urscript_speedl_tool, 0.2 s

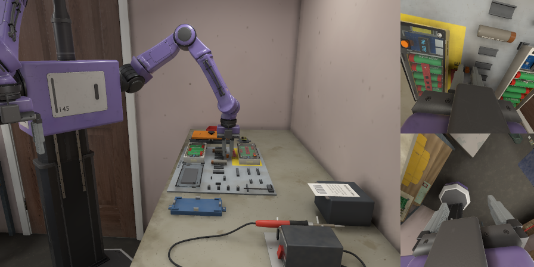R -418 210 588, 0 100 0, -70 0 -72, 94. L 117 411 1145, 0 100 0, -100 0 9, 20. Base. Camera 439, 0 27 96, 100 1 0

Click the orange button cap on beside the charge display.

speedl(in_tool([0.000, 0.000, 0.000, 0.00, 0.00, 0.00]), a=5) # right
rq_move(0) # right
speedl(in_tool([0.000, 0.000, 0.000, 0.00, 0.00, 0.00]), a=5) # left
rq_move(255) # left
set_base([0.000, 0.000, 0.00])
